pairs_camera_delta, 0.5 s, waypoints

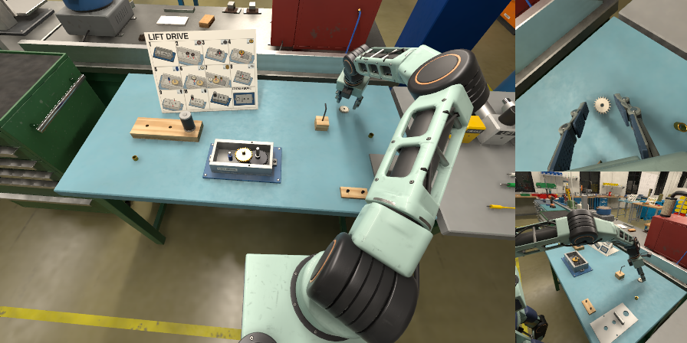R 379 -295 946, 27 15 95, 82 48 -31, 60. Base. Camera 692, 0 -54 -84

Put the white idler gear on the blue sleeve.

position x=-1 y=+15 z=+24 rotation rx=+0.1 ry=+0.0 rz=+0.0 | base forward=+0 left=+0 turn_left=+0.0
